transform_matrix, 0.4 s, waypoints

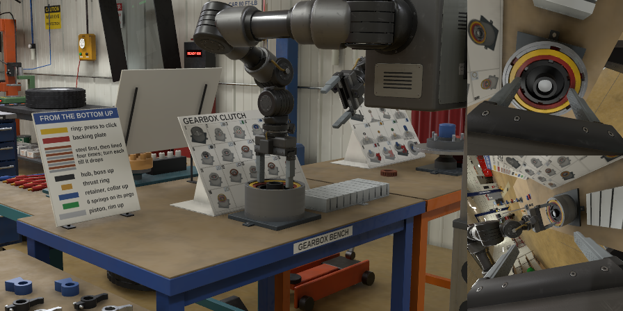R 437 -110 1108, 0 87 -50, 0 -50 -87, 110. L 439 128 926, 0 0 -100, -100 0 0, 92. Camera -720 1420 1268, 71 -69 -16, -70 -71 0
right matrix: 1.000 0.001 0.000 0.437 0.000 -0.499 0.866 -0.110 0.001 -0.866 -0.499 1.108; gripper: 0.110
left matrix: -0.004 -1.000 0.003 0.439 -1.000 0.004 0.001 0.128 -0.001 -0.003 -1.000 0.926; gripper: 0.092

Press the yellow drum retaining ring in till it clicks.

right matrix: 1.000 0.001 0.000 0.437 0.000 -0.499 0.866 -0.110 0.000 -0.866 -0.499 1.107
left matrix: -0.004 -1.000 0.000 0.439 -1.000 0.004 0.001 0.128 -0.001 0.000 -1.000 0.964
